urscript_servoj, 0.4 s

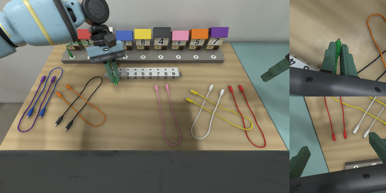R joints 115 78 -61 120 96 -104 38, 428 -391 185, 8 1 -100, -7 100 1, 110. L joints 123 27 -94 81 119 -95 74, 495 112 84, -48 -16 -86, -33 94 1, 10. Torso joints 301. Base. Head 0 60. Camera 213 0 444, 50 0 -87, 0 -100 0
servoj([1.9996, 1.3527, -1.0705, 2.0948, 1.6706, -1.8206, 0.6703]) # right
rq_move(0) # right
servoj([2.1400, 0.4679, -1.6348, 1.4126, 2.0684, -1.6592, 1.2899]) # left
rq_move(232) # left
set_torso([0.301])
set_base([0.000, 0.000, 0.0000])
set_head([0.0012, 1.0516])

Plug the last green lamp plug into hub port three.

servoj([2.2213, 0.4658, -1.6530, 1.5535, 1.8672, -1.5765, 1.3451]) # left
rq_move(255) # left
set_base([0.000, 0.000, 0.0001])
set_head([-0.0017, 1.0507])
